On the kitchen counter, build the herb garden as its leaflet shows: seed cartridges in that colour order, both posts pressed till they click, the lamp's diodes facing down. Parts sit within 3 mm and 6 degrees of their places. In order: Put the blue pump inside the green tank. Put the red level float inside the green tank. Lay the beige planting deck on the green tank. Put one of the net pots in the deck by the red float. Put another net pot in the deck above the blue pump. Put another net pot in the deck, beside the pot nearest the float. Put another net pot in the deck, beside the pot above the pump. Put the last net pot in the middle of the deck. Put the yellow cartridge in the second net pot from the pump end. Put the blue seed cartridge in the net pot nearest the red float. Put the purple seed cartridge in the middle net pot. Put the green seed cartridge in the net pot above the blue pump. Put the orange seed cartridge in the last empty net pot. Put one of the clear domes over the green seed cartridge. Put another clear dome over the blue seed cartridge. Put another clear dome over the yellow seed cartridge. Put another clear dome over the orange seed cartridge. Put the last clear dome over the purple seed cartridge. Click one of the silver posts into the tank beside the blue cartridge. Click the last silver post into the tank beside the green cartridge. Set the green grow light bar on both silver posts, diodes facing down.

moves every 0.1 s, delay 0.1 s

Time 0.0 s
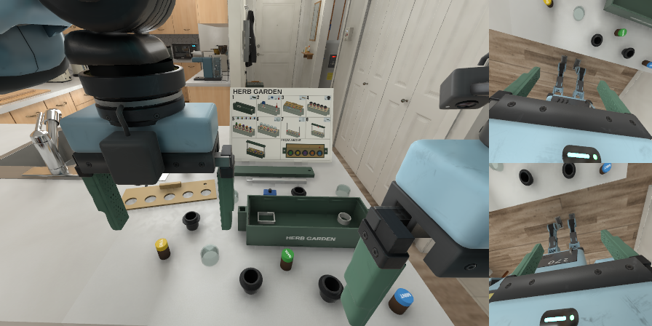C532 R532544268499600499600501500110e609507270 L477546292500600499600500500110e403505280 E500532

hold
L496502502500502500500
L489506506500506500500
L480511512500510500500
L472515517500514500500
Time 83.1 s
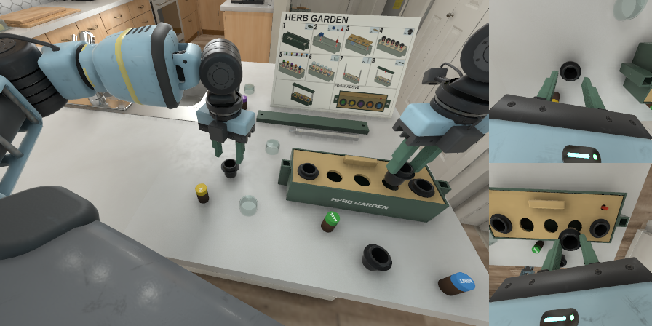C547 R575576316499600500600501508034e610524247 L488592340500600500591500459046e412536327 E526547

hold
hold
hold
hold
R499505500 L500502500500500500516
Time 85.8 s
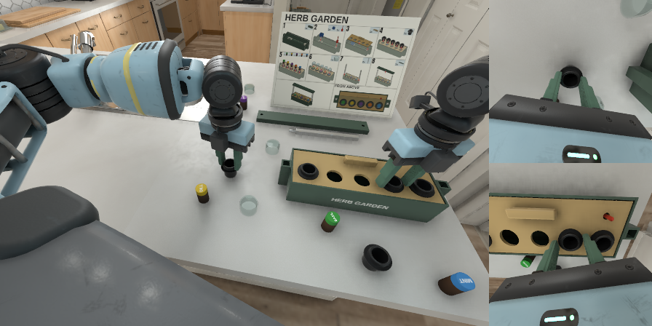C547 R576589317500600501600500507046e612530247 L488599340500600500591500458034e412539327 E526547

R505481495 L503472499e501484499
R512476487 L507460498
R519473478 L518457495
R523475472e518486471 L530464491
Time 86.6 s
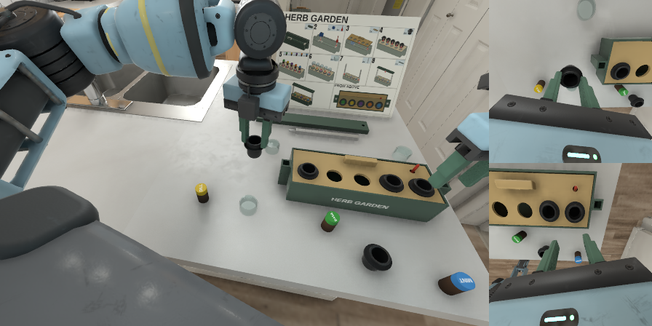C547 R588572304500600501600500507046e620522233 L506576335500600500591500458034e429527329 E526547

R500500499 L550499487
R500500500 L550498487500501499500
L550499486e546496490
L550501486
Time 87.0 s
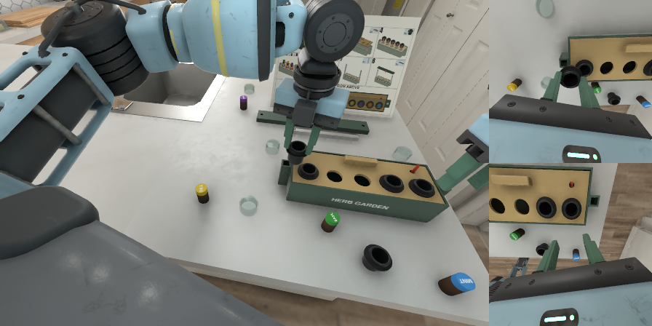C547 R589571303500600500600500507046e621522232 L528575329499600500590500457034e452526328 E526547

L542503489
L529507492500501500500
L516507496
hold
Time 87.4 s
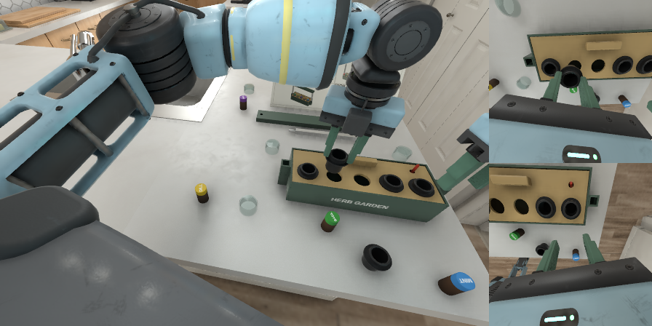C547 R588571303500600500600500507046e620522232 L546576324499600500590501456034e469526322 E526547

L500500501500500499500
L500500500
hold
L500500500
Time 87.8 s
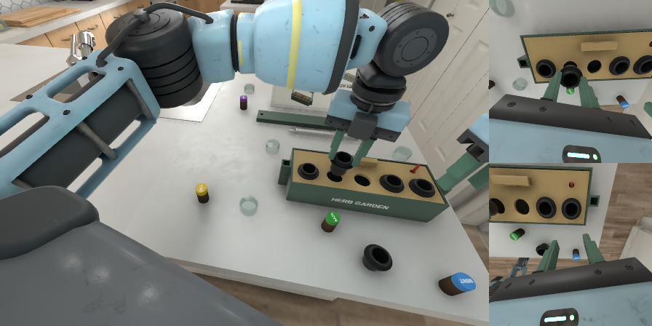C547 R589571303500600500600500507046e621522232 L547577324500600500590500456034e471527322 E526547

hold
hold
L500506500501500500500
L500511501
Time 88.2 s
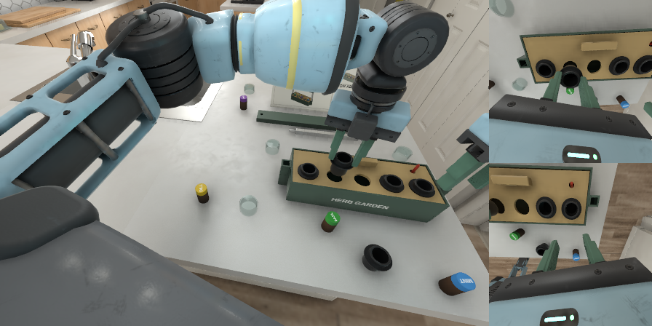C547 R589571303500600500600500507046e621522232 L547577324500600500590500456034e471527322 E526547

L500512501
L500511501
L500511500
L499512500
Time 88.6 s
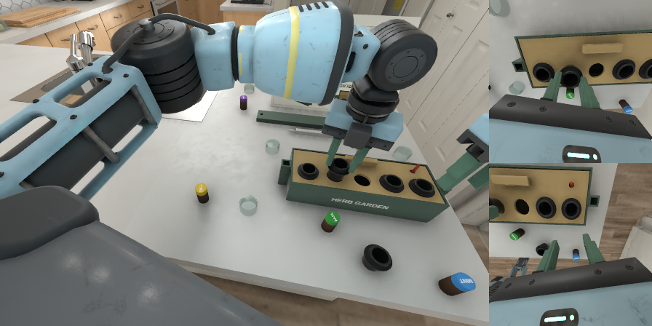C547 R589571303500600500600500507046e621522232 L547582324500600501590500456034e470529322 E526547

L500513500
L500513500e502502500
L500510500e501501500
L500506500
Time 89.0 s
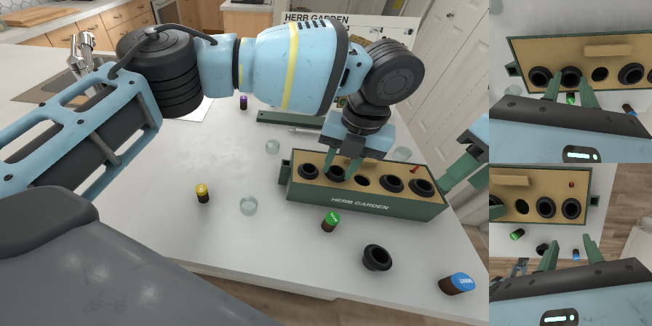C547 R589571303500600500600500507046e621522232 L547588324500600501590500456034e470532323 E526547

hold
hold
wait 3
R500500500500500500516 L500501500500500500512
hold
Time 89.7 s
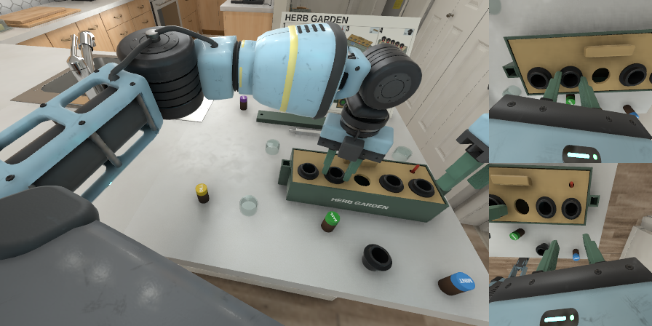C547 R589571303500600500600500507047e621522232 L547589324500600501590500456034e470532323 E526547

hold
hold
R496502498 L500496500
R490505493 L500489500
R481510487500499500500 L491484500
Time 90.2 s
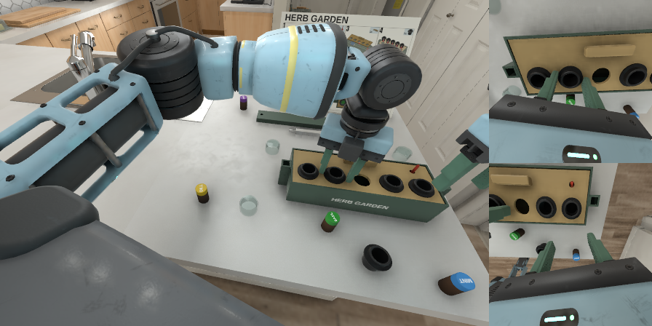C547 R588572303500600500600500507062e621522232 L547589324500600501590500456046e470532323 E526547

R470516480 L475485499
R463519476499499500500 L461490498500499500500
R461520476499499500500 L453495498
R462521475e498502505 L450499497e452496510
